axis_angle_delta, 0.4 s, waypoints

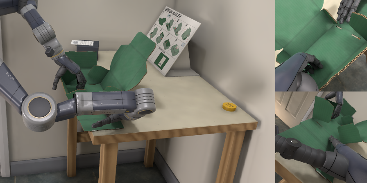R 543 -294 765, 0 15 -99, -2 99 15, 96, tips 122 1 32, 28 150 88, 5 161 92, -19 150 91, -40 123 85. L 451 -1 821, -10 2 -99, -96 26 10, 80, tips 15 6 124, 21 -85 125, 4 -93 124, -13 -85 122, -28 -88 109. Base. Camera 100 -1253 1389, 43 81 -40, 90 -43 9

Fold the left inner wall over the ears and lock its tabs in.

right position: 0.0 0.0 -0.5; rotation: -0.98 0.17 0.10 2.4; thumb: 0.0 -0.1 -0.1; index: -0.1 -0.7 0.9; middle: -0.4 -1.1 1.4; ring: 0.8 -0.1 0.1; little: 0.0 0.0 0.0
left position: 0.2 -0.1 -0.7; rotation: 0.23 0.97 0.06 3.6; gripper: 6.9; thumb: 0.0 -1.0 0.2; index: 0.0 0.3 0.0; middle: 0.0 0.0 0.1; ring: 0.0 0.0 0.0; little: 0.0 0.2 0.0
base: 0.0 0.0 0.0
